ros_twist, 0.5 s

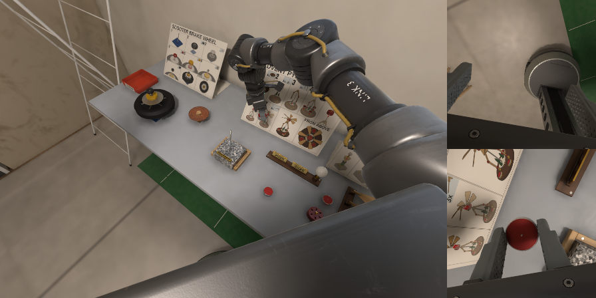R 628 -355 930, -10 -32 -94, -95 31 0, 36. L 471 421 1250, 0 0 -100, 0 -100 0, 110. Base. Head -17 54. Camera 119 -23 1491, 56 -17 -81, -30 -96 0

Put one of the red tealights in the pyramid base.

right_twist: {linear: {x: -0.009, y: -0.006, z: 0.021}, angular: {x: -0.01, y: 0.00, z: -0.06}}
right_gripper: {position: 0.000}
left_twist: {linear: {x: 0.000, y: 0.000, z: 0.000}, angular: {x: 0.00, y: 0.00, z: 0.00}}
left_gripper: {position: 0.110}
cmd_vel: {linear: {x: 0.000, y: 0.000}, angular: {z: 0.000}}
head: {pan: 0.00, tilt: 0.00}
